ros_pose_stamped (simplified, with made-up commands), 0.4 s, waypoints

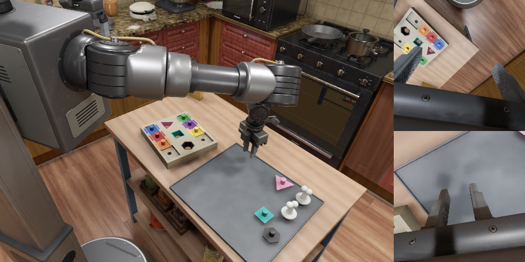R 458 -519 83, 0 0 -100, -60 -80 0, 32. L 315 15 490, 0 0 -100, 0 100 0, 110. Base. Camera -353 -615 832, 72 28 -64, 38 -92 2
right_pose: {position: {x: 0.4579, y: -0.5185, z: 0.0830}, orientation: {x: -0.949, y: 0.316, z: 0.000, w: 0.001}}
right_gripper: {position: 0.0316}
left_pose: {position: {x: 0.3147, y: 0.0146, z: 0.4904}, orientation: {x: 0.000, y: -1.000, z: 0.000, w: 0.000}}
left_gripper: {position: 0.1100}
base: {forward: 0.0000, left: 0.0000, turn_left: 0.000}

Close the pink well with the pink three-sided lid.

right_pose: {position: {x: 0.4079, y: -0.6673, z: 0.0733}, orientation: {x: -0.946, y: 0.323, z: 0.001, w: 0.002}}
left_pose: {position: {x: 0.3148, y: 0.0152, z: 0.4904}, orientation: {x: 0.000, y: -1.000, z: 0.000, w: 0.000}}
